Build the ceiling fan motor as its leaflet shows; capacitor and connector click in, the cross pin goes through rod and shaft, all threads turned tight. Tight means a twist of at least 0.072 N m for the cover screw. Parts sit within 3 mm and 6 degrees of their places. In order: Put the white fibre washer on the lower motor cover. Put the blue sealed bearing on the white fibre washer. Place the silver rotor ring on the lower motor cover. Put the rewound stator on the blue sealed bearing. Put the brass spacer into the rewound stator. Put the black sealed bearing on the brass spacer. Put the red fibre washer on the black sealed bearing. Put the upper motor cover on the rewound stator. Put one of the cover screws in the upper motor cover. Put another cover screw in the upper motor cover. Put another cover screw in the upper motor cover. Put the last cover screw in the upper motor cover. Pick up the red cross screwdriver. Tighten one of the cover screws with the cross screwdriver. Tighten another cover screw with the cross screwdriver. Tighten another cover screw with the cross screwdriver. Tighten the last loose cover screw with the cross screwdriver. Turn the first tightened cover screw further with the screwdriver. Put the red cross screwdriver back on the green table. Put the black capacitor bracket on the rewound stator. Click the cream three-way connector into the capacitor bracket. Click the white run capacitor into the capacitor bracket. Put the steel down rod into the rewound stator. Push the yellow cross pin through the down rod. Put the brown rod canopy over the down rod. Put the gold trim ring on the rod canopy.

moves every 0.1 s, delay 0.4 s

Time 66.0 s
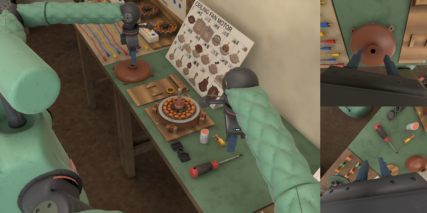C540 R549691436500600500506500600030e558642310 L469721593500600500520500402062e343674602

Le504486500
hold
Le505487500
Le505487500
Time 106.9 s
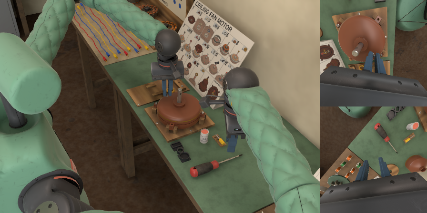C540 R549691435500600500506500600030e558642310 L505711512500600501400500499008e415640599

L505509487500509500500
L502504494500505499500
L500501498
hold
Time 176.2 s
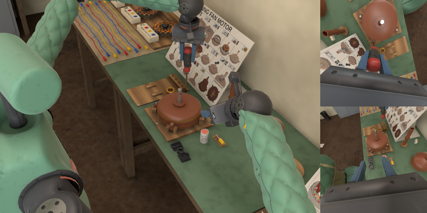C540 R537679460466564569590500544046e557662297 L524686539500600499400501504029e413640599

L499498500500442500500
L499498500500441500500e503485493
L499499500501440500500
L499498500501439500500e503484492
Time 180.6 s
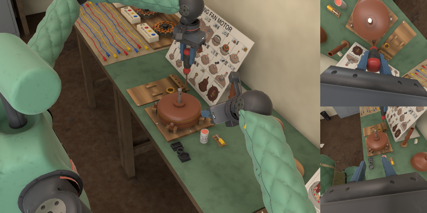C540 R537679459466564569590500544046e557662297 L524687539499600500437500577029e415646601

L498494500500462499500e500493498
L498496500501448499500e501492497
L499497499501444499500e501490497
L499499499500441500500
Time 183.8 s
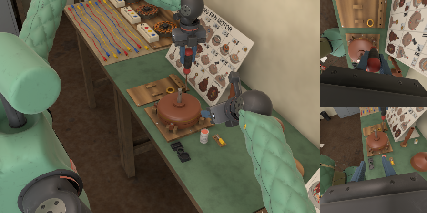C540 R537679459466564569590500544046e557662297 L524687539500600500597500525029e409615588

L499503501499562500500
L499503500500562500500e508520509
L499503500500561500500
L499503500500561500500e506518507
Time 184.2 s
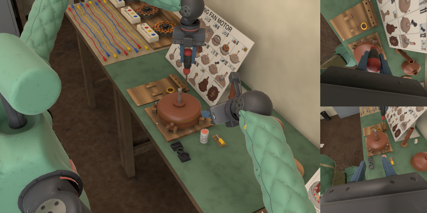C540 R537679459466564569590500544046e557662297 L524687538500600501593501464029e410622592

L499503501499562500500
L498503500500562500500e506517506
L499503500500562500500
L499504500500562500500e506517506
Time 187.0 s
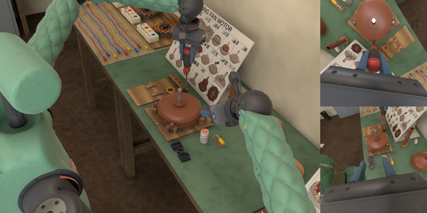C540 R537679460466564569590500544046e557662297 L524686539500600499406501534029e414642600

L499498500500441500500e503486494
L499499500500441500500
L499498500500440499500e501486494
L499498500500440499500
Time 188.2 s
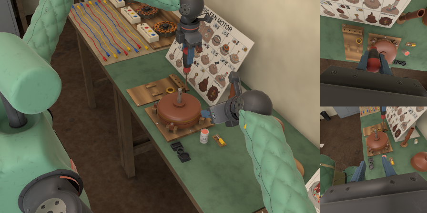C540 R537679460466564569590500544046e557662297 L524686539500600501557501418029e410624593

L499504500500464500500
L499506500501485500500
L498506500
L499504501500500500500
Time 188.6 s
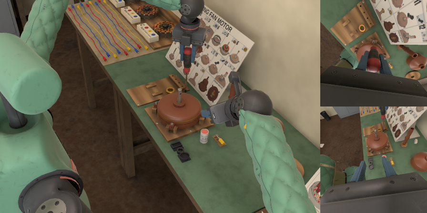C540 R537679460466564569590500544046e557662297 L524686539500600500599500488029e409617589

L499504501
hold
L499504500500504500500
L499504500500524500500
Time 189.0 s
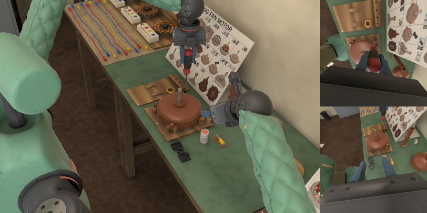C540 R537679459466564569590500544046e557662297 L524687539500600501599500511029e409616589

L498504500500546500500e507518508
L498504501499558500500e507520509
L499504501499560500500e507521510
L499504500500560500500e508522510
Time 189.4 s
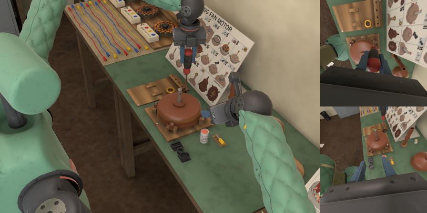C540 R537679459466564569590500544046e557662297 L524687539499600501600501506029e410617589

L499504500500561500500e508522509
L499504500500562500500e507520508
L499504501499561500500e506520508
L498504500499561500500e506520508
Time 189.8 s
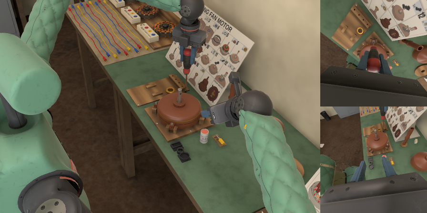C540 R537679459466564569590500544046e557662297 L524687539500600501575501433029e411624593

L498504500500560500500e507519507
L499504500500562500500e507519507
L499504500499562500500e507519506
L499504500499562500500e506519506
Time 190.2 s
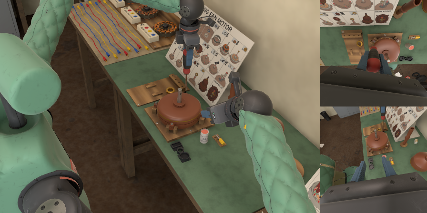C540 R537679459466564569590500544046e557662297 L524687539500600501500501400029e411631596

L498504500499562500500e506518506
L498504500499561500500e506518506
L498504500499559500500e506517505
L499504500499559500500e507517504
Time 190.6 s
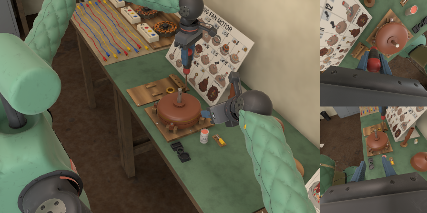C540 R537679459466564569590500544046e557662297 L524687538500600500424501435029e413636598

L499504500499559500500e507517504
L499504500499558500500e506516504
L499504500499558500500e508516503
L499504500499558500500e507515503
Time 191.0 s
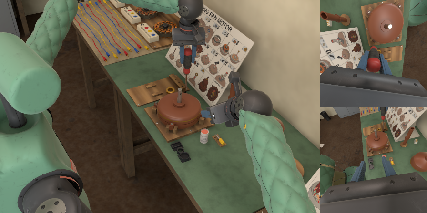C540 R537679459466564569590500544046e557662297 L524687538500600500401500513029e414641599

L498504500499558500500e506515503
L498504500499559500500e506515503
L499502500499544500500
L499497500499520500500
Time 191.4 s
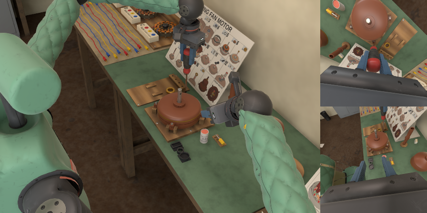C540 R537679459466564569590500544046e557662297 L524687539500600500441500581029e415646601

L499495500500489500500
L498494500500464499500e501494498
L498496499500449499500e500490497
L498497499500444500500e501490497
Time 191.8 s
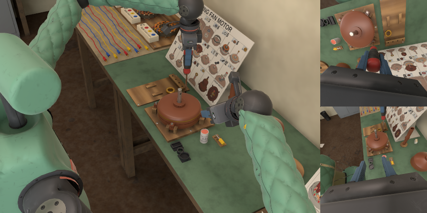C540 R537679460466564569590500544046e557662297 L524688539499600500505500600029e416649601

L499499500500442500500
L500499500500442500500e503490496
L499499500500443500500
L499497499501442500500e501488496
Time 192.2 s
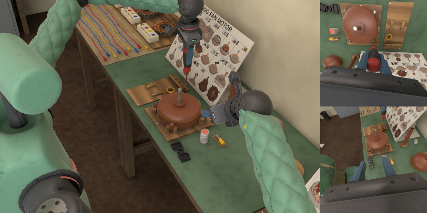C540 R537679460466564569590500544046e557662297 L524686539500600499455501589029e415645601

L499498499501442499500
L499498499501444499500e502488495
L499499500500442500500
L499498500500442500500e502487495
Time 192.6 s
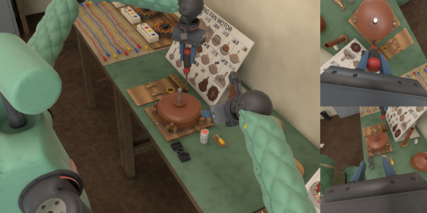C540 R537679460466564569590500544046e557662297 L524687539500600499404500527029e413641599

L499499500500441500500e502487495
L499498500500442499500e502486494
L499499500500440499500
L499498500500439500500e503486493
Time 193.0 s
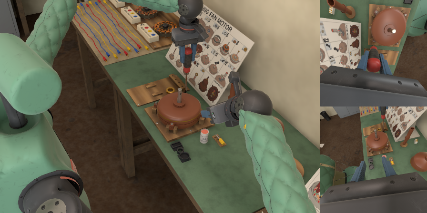C540 R537679460466564569590500544046e557662297 L524686538501600500414501449029e412636598

L499498500500439500500
L499498500500439500500e503484492
L499499500501439499500
L499498500501440499500e503483491
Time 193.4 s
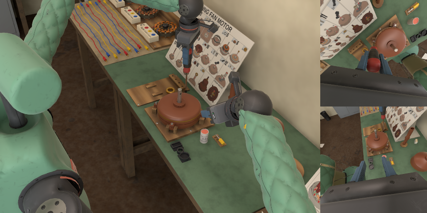C540 R537679460466564569590500544046e557662297 L524687539501600501479501402029e411630595

L499499500500439500500
L499498501500439500500e503482490
L499499501500443499500
L498502500500462499500
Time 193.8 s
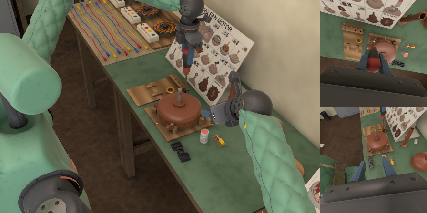C540 R537679460466564569590500544046e557662297 L524687539500600501560501420029e410623592

L498507500500484500500
Le508500499
L499504500
hold
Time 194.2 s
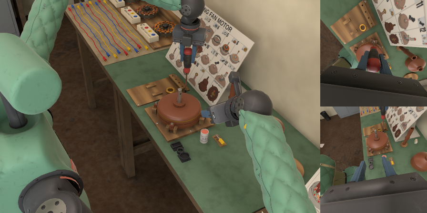C540 R537679459466564569590500544046e557662297 L524687539500600501599500490029e409617589

hold
L499504501500524500500
L499504500500548500500e507519509
L499504501500560500500e507521510
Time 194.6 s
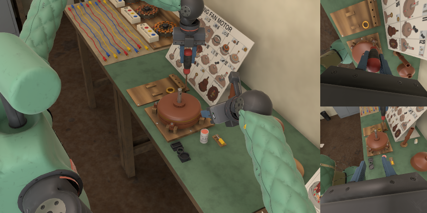C540 R537679459466564569590500544046e557662297 L524688539500600501600500497029e410616589

L499504500500561500500e507520509
L499504500500562500500e507522510
L499504500500561500500e507521509
L499504501499562500500e506520508
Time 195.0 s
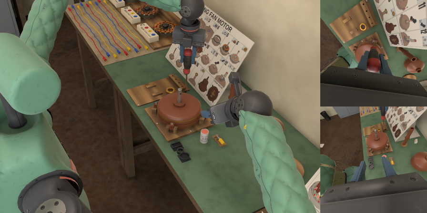C540 R537679459466564569590500544046e557662297 L524688538500600501590501457029e410621591

L499504501499561500500e506520508
L499504500500560500500e507520508
L498504500500562500500e507519507
L499504500500561500500e507518506
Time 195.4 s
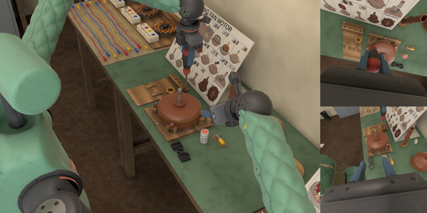C540 R537679459466564569590500544046e557662297 L524688538500600501526501404029e411628594

L499504500499562500500e506519506
L499504500499562500500e506518506
L498504500499561499500e505519506
L498504500499561499500e505519506
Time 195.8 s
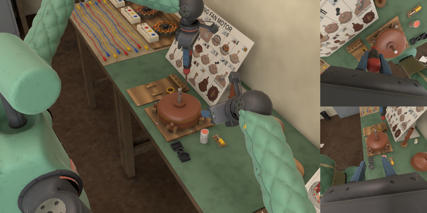C540 R537679459466564569590500544046e557662297 L524688538500600501446501416029e412634597

L499504500499559500500e506517505
L499504500500560500500e508516504
L499504500500559500500e507516504
L499504500499558500500e506516504
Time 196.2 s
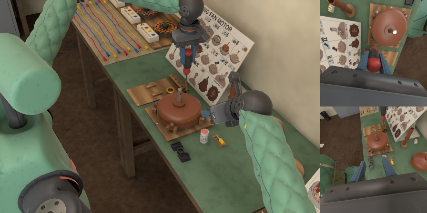C540 R537679459466564569590500544046e557662297 L524688538501600500401501486029e413640599

L499504500499559500500e507515503
L499504500499558500500e507515503
L499505500499559500500e507515503
L499505500499559500500e507516503
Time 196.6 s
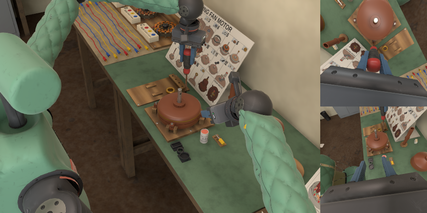C540 R537679459466564569590500544046e557662297 L524688539500600500422500563029e415644600

L499502500499544500500e506512502
L499497500499520500500
L499495500500490500500
L498495499500464499500e501494498
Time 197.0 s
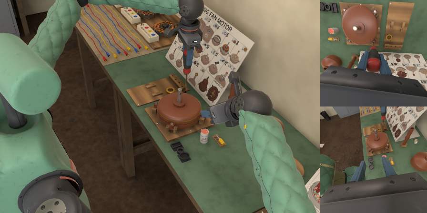C540 R537679459466564569590500544046e557662297 L524688539499600500492500600029e416648601

L498496499500448499500e500490497
L498497499500444499500e500490497
L499498500500443500500
L499499500500442500500e502492497
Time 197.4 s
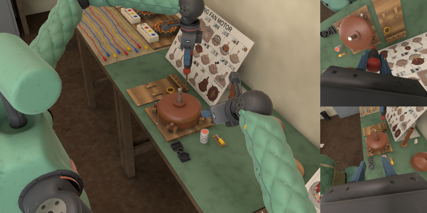C540 R537679460466564569590500544046e557662297 L524687539499600500506500600029e416648601

L499499500500442500500
L499498499501443500500e502488496
L499499499501443500500
L499498499500443500500e502487495
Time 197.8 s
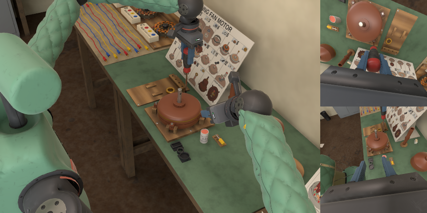C540 R537679459466564569590500544046e557662297 L524687539500600499432501574029e414644600

L499499500500442499500
L500498500500443499500e502488495
L499499500500443500500
L499498500500442500500e503487494
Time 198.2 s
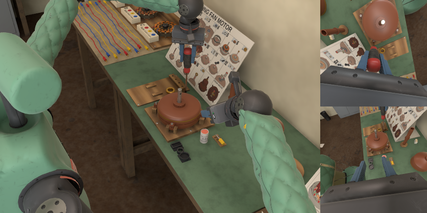C540 R537679460466564569590500544046e557662297 L524687538500600500400500502029e413639599

L499499500500441500500
L499497500500440500500e503485493
L499498500500439500500
L499498500501440499500e503484492
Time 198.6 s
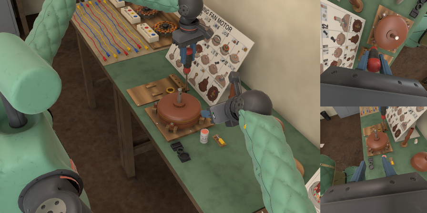C540 R537679460466564569590500544046e557662297 L524687538501600500431501428029e412634597

L499499500501439500500
L499498500500440500500e503483491
L499498501500439499500
L498498501500439499500e502482490
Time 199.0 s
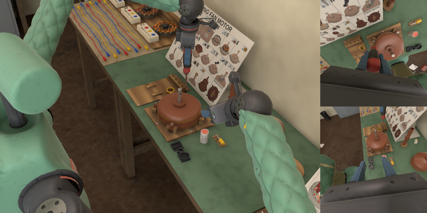C540 R537679460466564569590500544046e557662297 L524687539500600500508500400029e411627594

L498499500500442499500
L499502500500461500500
L499507500500484500500
L499506500
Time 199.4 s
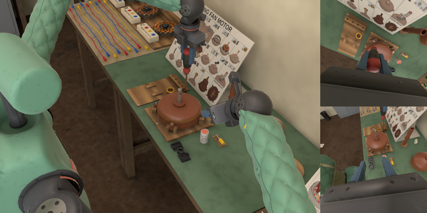C540 R537679460466564569590500544046e557662297 L524687539500600501581501441029e410620591

hold
hold
L499504501500523500500e507509503
L499505500500547500500e507515507
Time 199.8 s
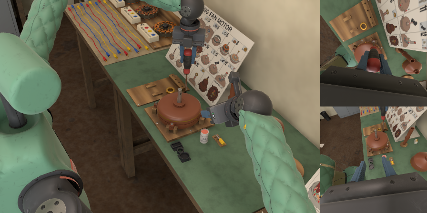C540 R537679459466564569590500544046e557662297 L524688539500600501598500483029e410617590

L499505500500559500500e508520509
L499505500500559500500e508521509
L499505501499560500500e507522509
L499505501499561500500e507522509
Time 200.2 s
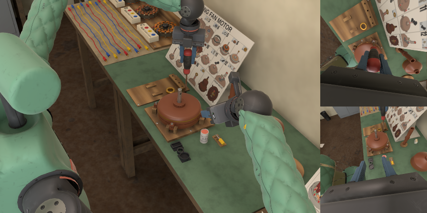C540 R537679459466564569590500544046e557662297 L524688539500600501593501463029e410620591

L499505500500561500500e506521509
L498505500500559499500e506520508
L499505500500560499500e506520508
L499505500499560500500e506519507
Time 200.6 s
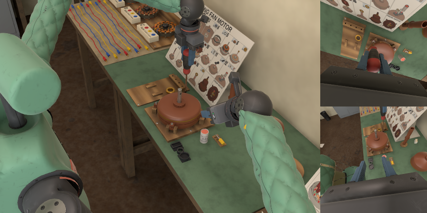C540 R537679459466564569590500544046e557662297 L524688539500600501536501407029e411626594

L499505500500560500500e507519506
L499505500499560500500e507519506
L499505501499560499500e506519506
L498505501499561499500e505518506
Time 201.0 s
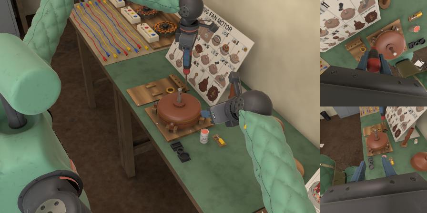C540 R537679459466564569590500544046e557662297 L524688538500600501455501410029e412632596

L498505500499561499500e504518506
L499505500500561500500e507517505
L499505500500560500500e508517504
L499505500499560500500e507517504
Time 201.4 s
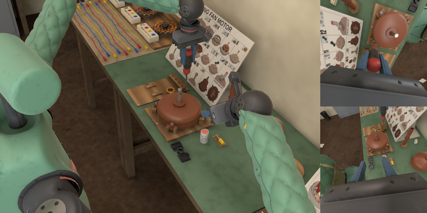C540 R537679459466564569590500544046e557662297 L524688538500600500404500473029e413638598

L499505500499561500500e506517504
L499505500499561500500e508516503
L499505500499561500500e507515503
L499505500499561500500e507516503
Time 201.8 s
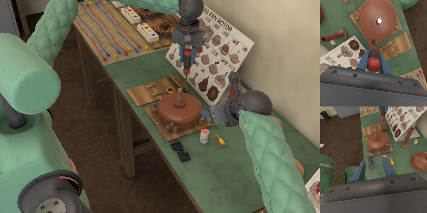C540 R537679459466564569590500544046e557662297 L524688539500600500415500552029e414643600

L499505500499559500500e507516503
L499504500499538500500
L499499500500482500500e503498499
hold
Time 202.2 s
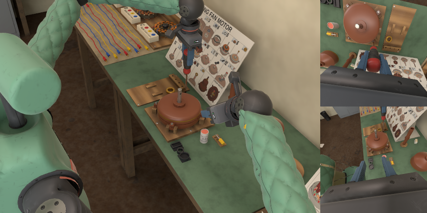C540 R537679459466564569590500544046e557662297 L524688539499600500482500598029e416647601

hold
hold
hold
L498499500500503499500
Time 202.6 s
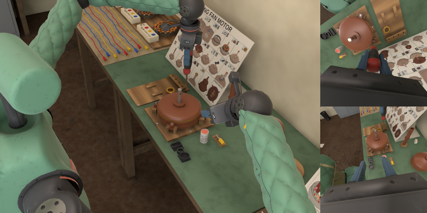C540 R537679460466564569590500544046e557662297 L524688539499600500501500600029e416647601

L499498500500507500500
L499494500500506500500
L499490500500501500500
L499485500500495500500
